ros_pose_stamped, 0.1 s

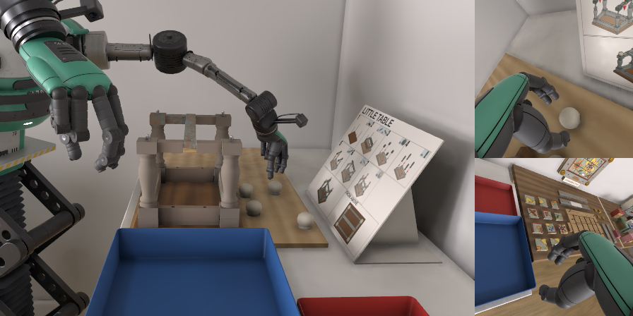R 535 -440 306, 1 1 -100, 94 -34 1, 42, tips 16 19 124, 24 75 126, 7 75 126, -10 40 66, -21 39 60. L 645 301 78, -2 -1 -100, -18 -98 1, 53, tips 15 -13 124, 23 -81 125, 6 -81 125, -10 -40 66, -22 -39 60. Base. Camera 833 -912 459, -23 93 -27, 97 25 4
right_pose: {position: {x: 0.5350, y: -0.4399, z: 0.3063}, orientation: {x: -0.817, y: -0.577, z: -0.006, w: 0.001}}
right_gripper: {position: 0.0418}
right_thumb: {thumb_x: 0.0155, thumb_y: 0.0186, thumb_z: 0.1242}
right_index: {index_x: 0.0237, index_y: 0.0754, index_z: 0.1258}
right_middle: {middle_x: 0.0067, middle_y: 0.0754, middle_z: 0.1257}
right_ring: {ring_x: -0.0096, ring_y: 0.0402, ring_z: 0.0662}
right_little: {little_x: -0.0211, little_y: 0.0390, little_z: 0.0596}
left_pose: {position: {x: 0.6447, y: 0.3012, z: 0.0776}, orientation: {x: 0.996, y: -0.091, z: -0.008, w: 0.004}}
left_gripper: {position: 0.0532}
left_thumb: {thumb_x: 0.0150, thumb_y: -0.0127, thumb_z: 0.1240}
left_index: {index_x: 0.0235, index_y: -0.0808, index_z: 0.1254}
left_middle: {middle_x: 0.0061, middle_y: -0.0811, middle_z: 0.1253}
left_ring: {ring_x: -0.0098, ring_y: -0.0401, ring_z: 0.0660}
left_little: {little_x: -0.0216, little_y: -0.0392, little_z: 0.0596}
base: {forward: 0.0000, left: 0.0000, turn_left: 0.000}

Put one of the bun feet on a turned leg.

right_pose: {position: {x: 0.5349, y: -0.4399, z: 0.3063}, orientation: {x: -0.817, y: -0.577, z: -0.006, w: 0.001}}
right_gripper: {position: 0.0422}
right_thumb: {thumb_x: 0.0156, thumb_y: 0.0186, thumb_z: 0.1242}
right_index: {index_x: 0.0237, index_y: 0.0752, index_z: 0.1258}
right_middle: {middle_x: 0.0067, middle_y: 0.0753, middle_z: 0.1257}
right_ring: {ring_x: -0.0096, ring_y: 0.0402, ring_z: 0.0663}
right_little: {little_x: -0.0207, little_y: 0.0390, little_z: 0.0595}
left_pose: {position: {x: 0.6451, y: 0.3011, z: 0.0672}, orientation: {x: 0.996, y: -0.086, z: -0.004, w: 0.004}}
left_gripper: {position: 0.0535}
left_thumb: {thumb_x: 0.0151, thumb_y: -0.0125, thumb_z: 0.1240}
left_index: {index_x: 0.0241, index_y: -0.0809, index_z: 0.1254}
left_ring: {ring_x: -0.0096, ring_y: -0.0402, ring_z: 0.0666}
left_little: {little_x: -0.0205, little_y: -0.0392, little_z: 0.0596}
base: {forward: 0.0000, left: -0.0001, turn_left: 0.000}
